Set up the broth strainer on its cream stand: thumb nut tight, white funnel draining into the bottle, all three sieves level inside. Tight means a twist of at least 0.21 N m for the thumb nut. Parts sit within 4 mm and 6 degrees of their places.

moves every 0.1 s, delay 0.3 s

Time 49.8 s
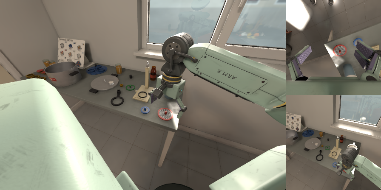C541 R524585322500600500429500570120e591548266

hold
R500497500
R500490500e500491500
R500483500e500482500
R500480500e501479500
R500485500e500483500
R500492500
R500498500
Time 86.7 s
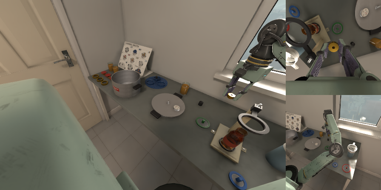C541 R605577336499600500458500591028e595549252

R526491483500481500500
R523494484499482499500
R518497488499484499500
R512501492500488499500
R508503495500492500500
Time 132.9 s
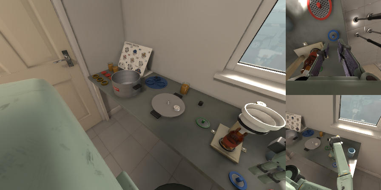C541 R599607270500600500412500452026e578558184

R499517500
R500509500
R500506500
hold
hold
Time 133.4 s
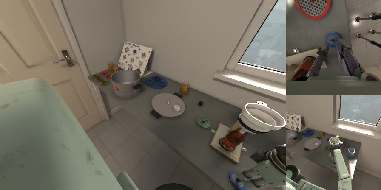C541 R598623270500600500412500452026e579567182

hold
hold
R501505501
R502510501
R502514501
R501516500
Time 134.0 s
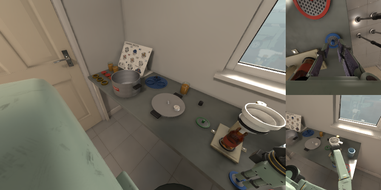C541 R598624270500600500412500452026e579568182

R500514500
R500510500
R500505500
R500503500
R500502500
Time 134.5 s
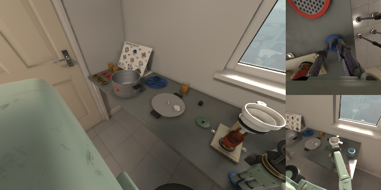C541 R599631270500600500412500452026e580571182

hold
hold
R500500500500500500474
hold
hold
hold
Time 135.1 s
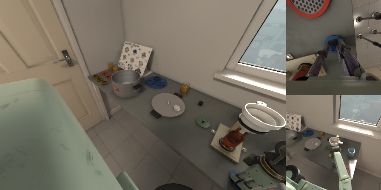C541 R599633270500600500412500452026e580572182

hold
hold
hold
hold
hold
